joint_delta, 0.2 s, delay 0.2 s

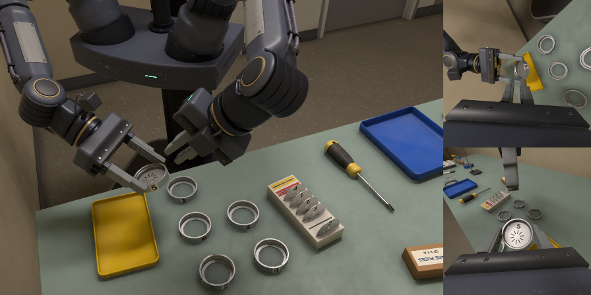R joints -17 79 25 49 20 41 95, 583 275 949, 0 87 -50, 100 0 0, 63. L joints 26 49 6 44 16 95 -21, 583 337 1021, 1 -68 -73, -1 73 -68, 12. Torso joints 522. Camera 1033 582 1491, -69 -26 -67, -34 94 -1

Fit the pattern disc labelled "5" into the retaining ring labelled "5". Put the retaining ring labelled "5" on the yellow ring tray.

R500500500500500500500490 L501504501483499516500528
